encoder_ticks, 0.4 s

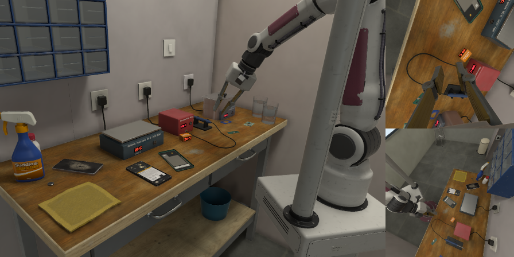R joints -26 3 123 21 31 25, 418 254 1030, 29 34 -89, 18 90 40, 26. Camera -583 601 1354, 90 -22 -37, -21 -98 5
1747,2087,3447,2285,2397,2327,26

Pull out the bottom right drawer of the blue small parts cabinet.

1594,2076,3449,2350,2217,2474,26
